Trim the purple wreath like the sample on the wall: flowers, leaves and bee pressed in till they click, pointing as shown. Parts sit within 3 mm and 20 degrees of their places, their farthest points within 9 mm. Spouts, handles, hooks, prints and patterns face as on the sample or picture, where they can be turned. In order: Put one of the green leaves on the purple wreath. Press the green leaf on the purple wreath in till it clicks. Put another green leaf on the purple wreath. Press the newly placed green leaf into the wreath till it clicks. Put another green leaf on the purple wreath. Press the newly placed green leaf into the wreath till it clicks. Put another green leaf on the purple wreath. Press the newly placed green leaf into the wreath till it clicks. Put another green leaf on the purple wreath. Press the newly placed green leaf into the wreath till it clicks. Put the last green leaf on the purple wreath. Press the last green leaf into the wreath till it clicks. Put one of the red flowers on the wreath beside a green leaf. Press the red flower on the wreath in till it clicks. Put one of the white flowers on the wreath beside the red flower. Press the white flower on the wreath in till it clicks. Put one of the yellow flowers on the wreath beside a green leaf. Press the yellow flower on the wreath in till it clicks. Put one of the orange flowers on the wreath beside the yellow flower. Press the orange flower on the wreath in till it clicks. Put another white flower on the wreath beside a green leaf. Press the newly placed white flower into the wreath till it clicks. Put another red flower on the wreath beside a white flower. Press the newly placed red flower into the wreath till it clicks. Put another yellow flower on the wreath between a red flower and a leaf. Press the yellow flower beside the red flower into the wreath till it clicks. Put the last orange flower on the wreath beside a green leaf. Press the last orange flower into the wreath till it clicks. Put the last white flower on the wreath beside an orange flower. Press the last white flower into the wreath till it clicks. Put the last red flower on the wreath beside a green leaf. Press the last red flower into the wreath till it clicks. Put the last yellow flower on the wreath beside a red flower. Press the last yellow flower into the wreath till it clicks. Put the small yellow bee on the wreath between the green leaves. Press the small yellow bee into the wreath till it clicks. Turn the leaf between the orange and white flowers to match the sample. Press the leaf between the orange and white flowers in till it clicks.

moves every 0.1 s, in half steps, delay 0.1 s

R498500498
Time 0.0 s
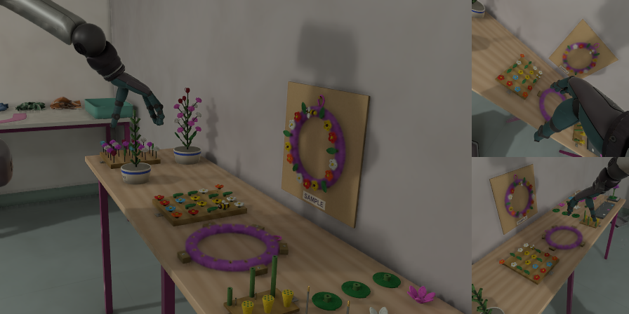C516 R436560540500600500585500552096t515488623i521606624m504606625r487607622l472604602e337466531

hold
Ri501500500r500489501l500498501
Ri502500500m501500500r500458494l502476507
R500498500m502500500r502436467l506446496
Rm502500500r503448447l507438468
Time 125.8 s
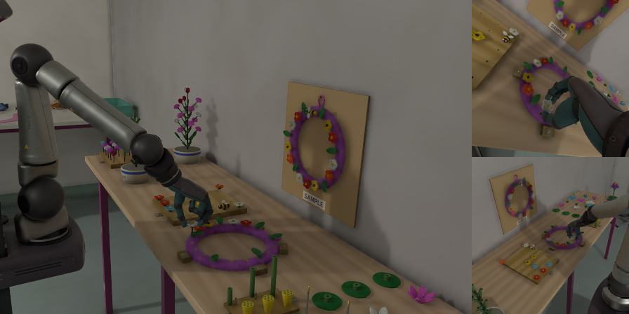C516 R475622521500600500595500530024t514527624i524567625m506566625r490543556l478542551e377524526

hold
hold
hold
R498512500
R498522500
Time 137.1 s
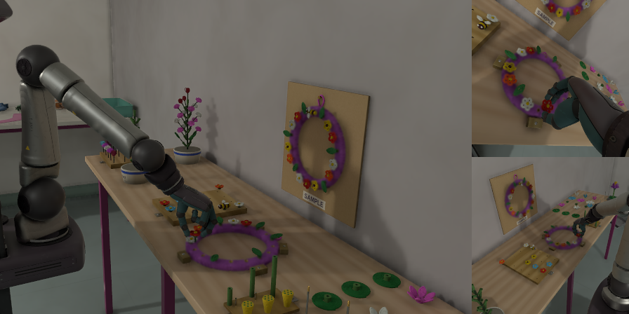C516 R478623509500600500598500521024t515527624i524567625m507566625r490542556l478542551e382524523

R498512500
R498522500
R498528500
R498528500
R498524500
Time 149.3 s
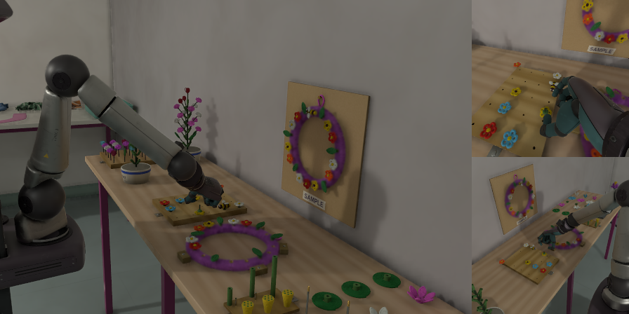C516 R478627568474582551589500546026t516518607i516575608m506544574r490540566l479539560e402529515

R498506500
hold
hold
hold
R494520504
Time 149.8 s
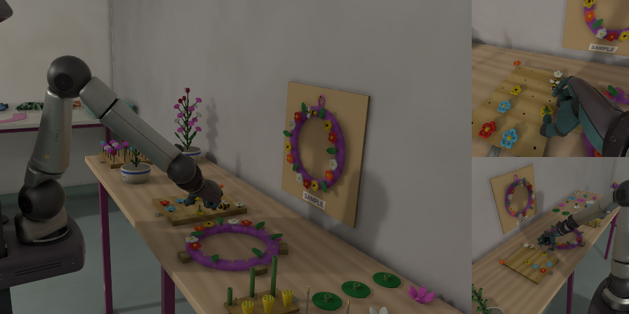C516 R478628569474582551589500546026t516518607i516575608m506544574r490540566l479539560e403530514

R490540506
R490548508
R492542508
R494534508
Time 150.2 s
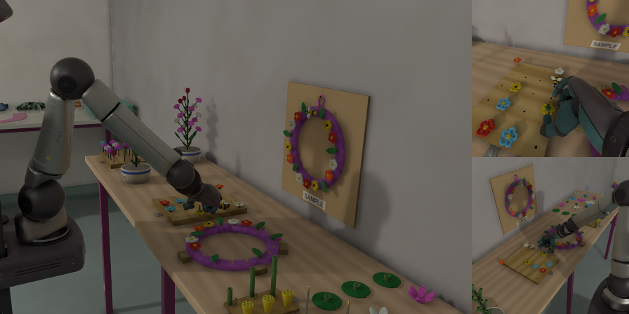C516 R477633570474582551589500546026t516518607i516575608m506544574r490540566l479539560e406531513

R494528508
R496520506
hold
hold
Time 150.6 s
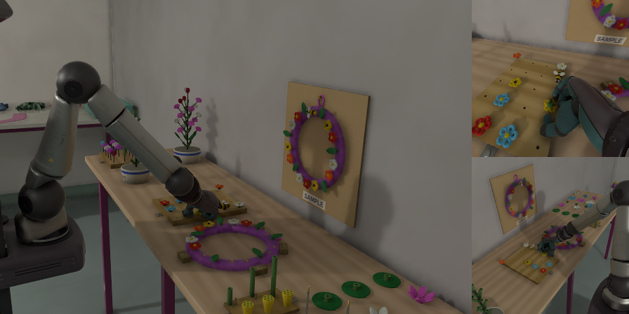C516 R476638571474582551589500546026t516518607i516575608m506544574r490540566l479539560e409533511

Rt500505500i500495500
hold
hold
Ri501495500
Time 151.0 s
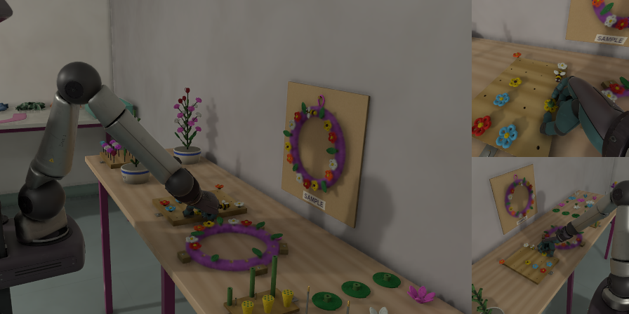C516 R476638571474582551589500546020t517522606i517571607m506544574r490540566l479539560e410533511

hold
Ri501495500
Rt499500500i500499500
Rt499502499i500498499m500500499r500500499l500500499
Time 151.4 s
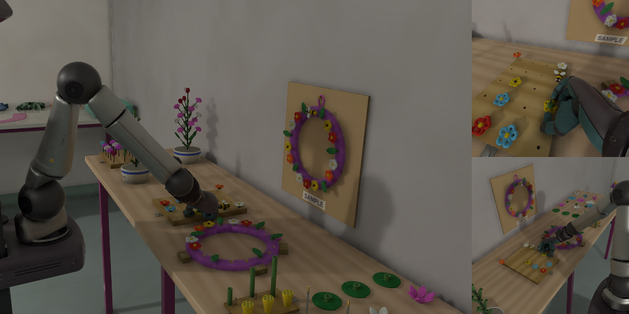C516 R476638571474582551589500546018t517522606i518567608m506544574r490540566l479539560e410533511

Rt499503499i500498499m500500497r500500497l501500497
Rt500505499i501496499
Rm500500497r500500497
Rm500500497r500500497l500500497
Rm500500497
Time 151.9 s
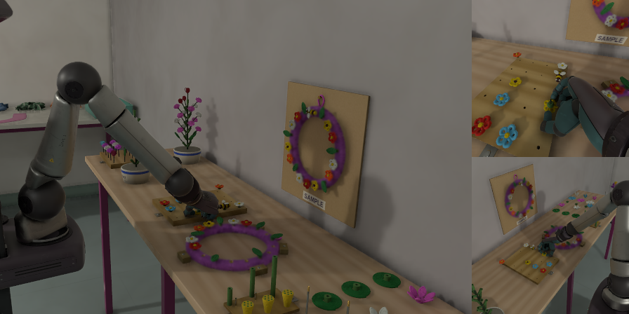C516 R476638571474582551589500546016t518524606i518567608m506544571r490540563l479539557e410533511

Rm500500497r500500497
Rt499502499m500500497r500501497l500501498
R498500500
R498494500i500495498m500501498
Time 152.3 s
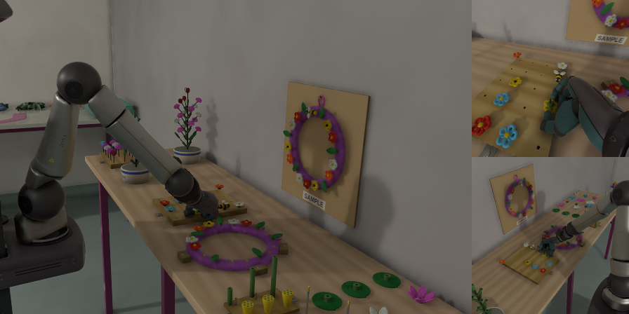C516 R476638571474582551589500546016t518525606i518567608m506544567r490540559l479539554e410533511

R498486500
R498478500i500496499r500501499l500501499
R498470498t499500499i500497499r500501500l500501500
R500456498m500499501r500500501l500500501
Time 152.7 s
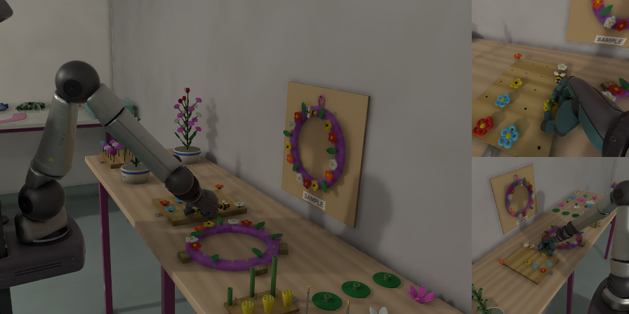C516 R476636571474582551589500546016t517525607i517567608m506545565r490542558l478541553e408532512

R500446498m500499502
R498454500t500501499r500500502
R498470500
hold
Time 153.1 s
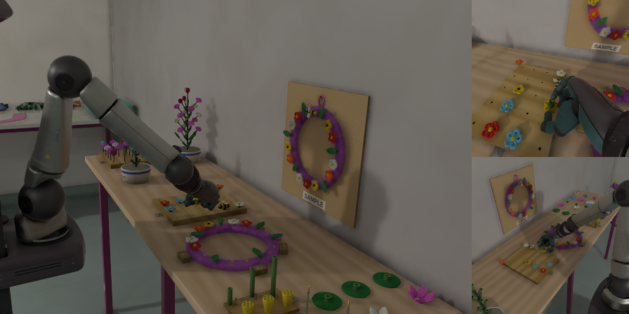C516 R476629571474582551589500546016t517524606i517567608m506544567r490541560l478540554e403530515

hold
hold
hold
R498498504486500494500
R496496508472500485500
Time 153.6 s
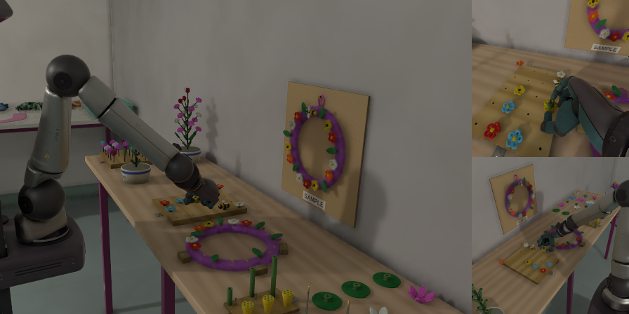C516 R476628571474582551589500546016t517524606i517567608m506544567r490542560l478540554e402529515

R494494512462500479500
R492494514456500477500
R492494514456500477500
R494494514454500477500
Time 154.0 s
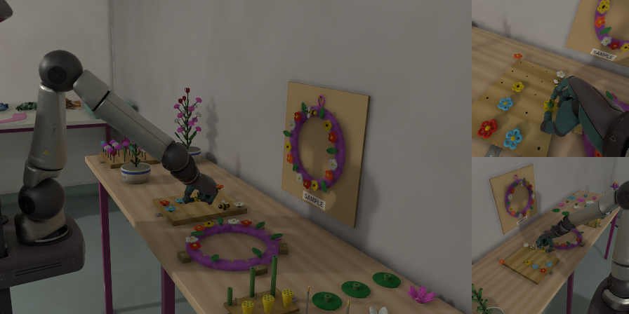C516 R476628572482593534589500546016t517524606i517567608m506544567r490542560l478540554e396527520

R494494514454500477500
R494494514454500475500
R494494514456500475500
R494494514456498475500
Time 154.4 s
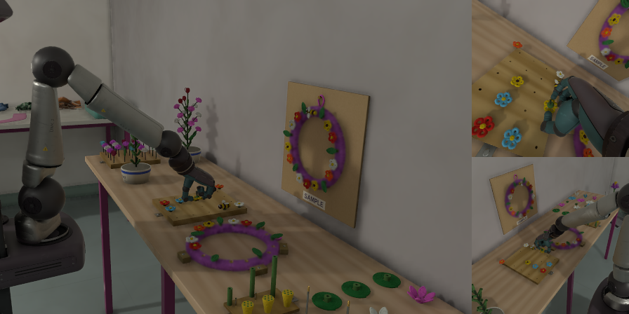C516 R475628573494599509589501545016t517524606i517567608m506544567r490542560l478540554e389525526

R494494514456498477500
R494494514456500477500
R494496514456500477500
R496496514456500475500
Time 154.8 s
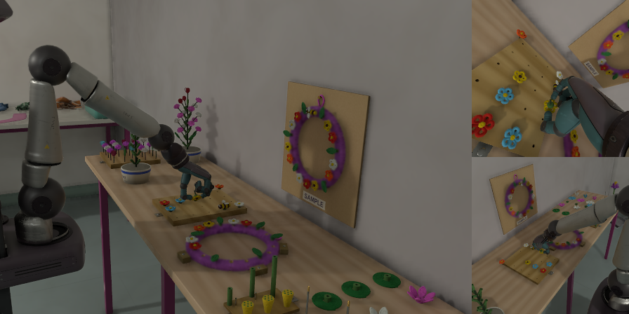C516 R474628575506599486589501546016t517524606i517567608m506544567r490542560l478540554e385525531

R498496514456500475500
R498496514455500473500
R498498514455500473500
R496498514455500473500
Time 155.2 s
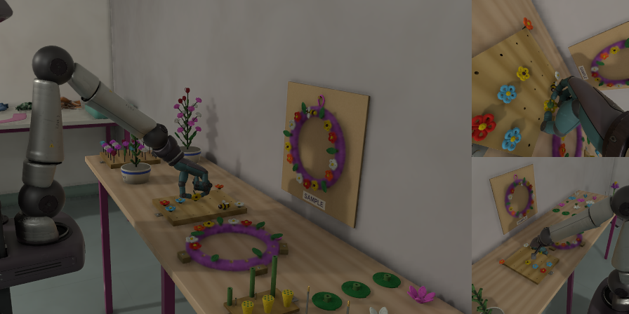C516 R474627576516593466589501546016t517524606i517567608m506544567r490542560l478540554e385525536

R496500512454500475500
R496500512454500475500
R494502512454500477500
R494502512456500477500
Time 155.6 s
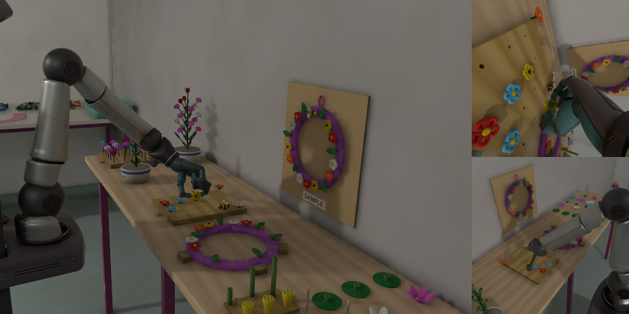C516 R474627577529576442589500546016t517524606i517567608m506544567r490542560l478540554e389527543

R494502512456500477500
R496504510456500477500
R496520508466500481500
R498540504478500488500
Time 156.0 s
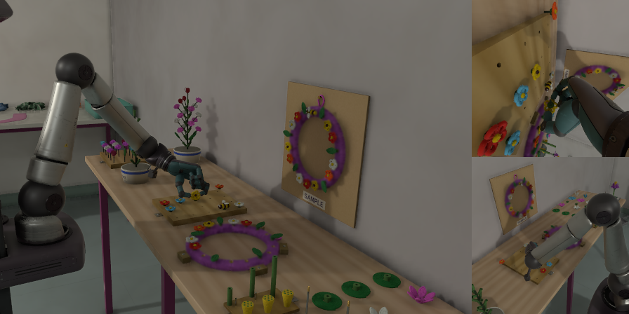C516 R473627579537556426589500546016t517524606i517567608m506544567r490542560l478540554e393530553

R498548500
R498544498
R498530496
R498518498
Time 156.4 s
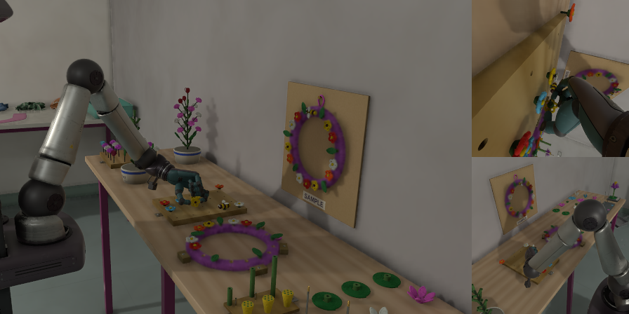C516 R473633579540550423589500546016t517524606i517567608m506544567r490542560l478540554e397534562

R498510500
R496506504
R496504506
R496500508t501501500m500500501l500500501
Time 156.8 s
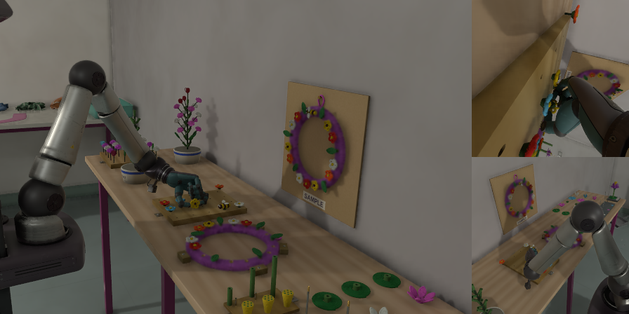C516 R473635580540550423589500546016t517524606i517567607m506544567r490542560l478540554e398535563

R496500506i500499500
Rt500499500i500501500m500500499l500500499
Rt499496500i499504500m500500499l500500499
R498498498t498494500i499506500
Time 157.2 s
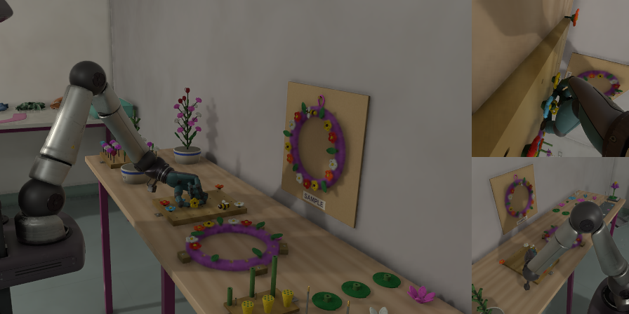C516 R473635581540550423589500546016t517524606i517567607m506544567r490542560l478540554e398535564

Rt499494500i499509500m500500503r500500502l500500502
Rm500500505l501499504
Rm500500506r499500503
Rm500500505l501499503
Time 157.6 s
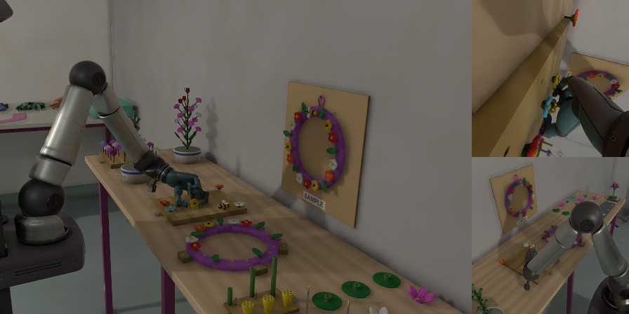C516 R472635581540550423589500546027t516518606i516576607m506544570r490542562l478540556e397535564

Rr500500502l500500502
Rl500500502
Rr500500501
Rr500499501
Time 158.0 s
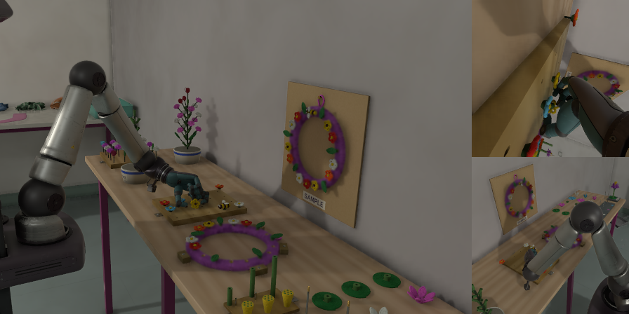C516 R472635581540550423589500546027t516518606i516576607m506544574r490542564l479539559e397535564

hold
R500498498r500499501
R500486498
R500472498
R500460498
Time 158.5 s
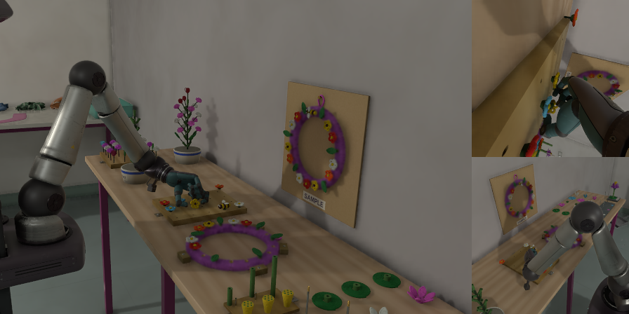C516 R472635581540550423589500546027t516518606i516576607m506544574r490540566l479539559e397535564

R500454498
R500460496510500506500
R502468492524500512500
R504478488536500519500
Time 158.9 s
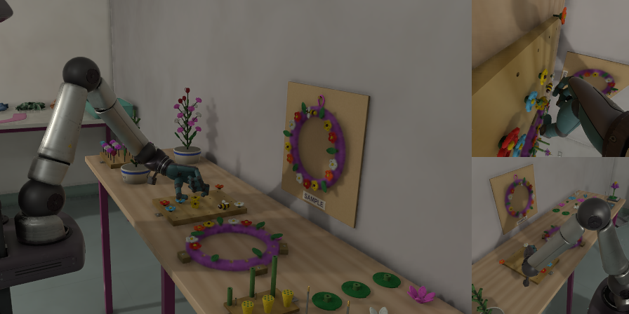C516 R473628581539552424589500546027t516518606i516576607m506544574r490540566l478539560e395533559

R504482486542500521500
R504484488542500521500
R504484488544500521500
R504484486544500521500
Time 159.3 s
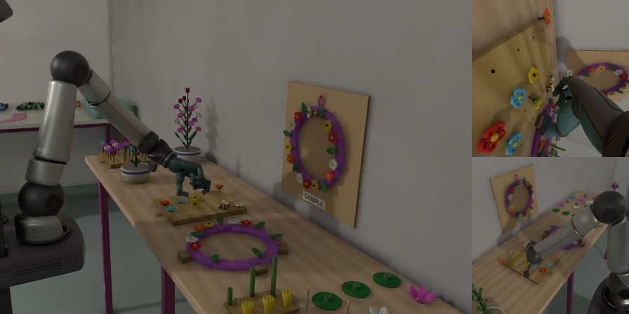C516 R473626580532571437589500546027t516518606i516576607m506544574r490540566l478539560e391528549

R504484486544500523500
R504484486544500523500
R506484486544500523500
R506484486544500521500
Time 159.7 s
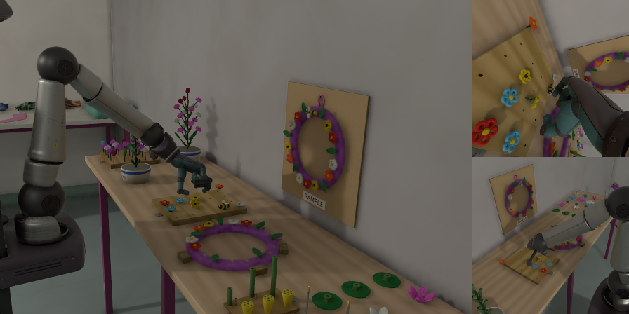C516 R473625579522587455589501545027t516518606i516576607m506544574r490540566l479539560e387526539

R506486486544500521500
R506486486544500521500
R506488486544500521500
R508486486544500521500
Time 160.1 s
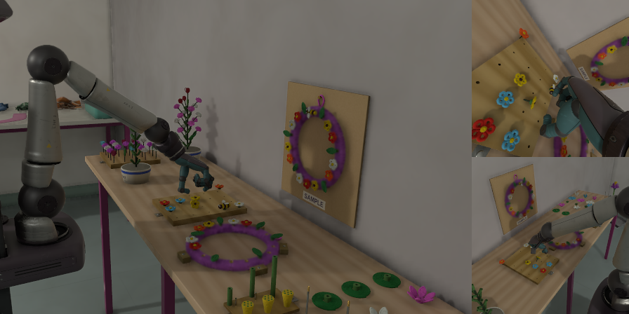C516 R474624577511597477589501546027t516518606i516576607m506544574r490540566l479539560e383525533

R508488488544500521500
R506488490534500515500
hold
hold
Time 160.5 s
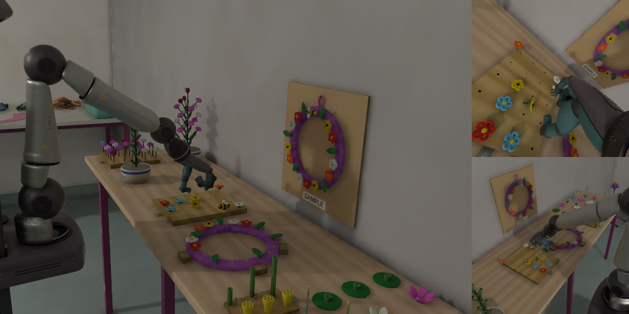C516 R475622576501600497589500546027t516518606i516576607m506544574r490540566l479539560e383524530

R498498500504500502500
hold
R500500498
R500500498
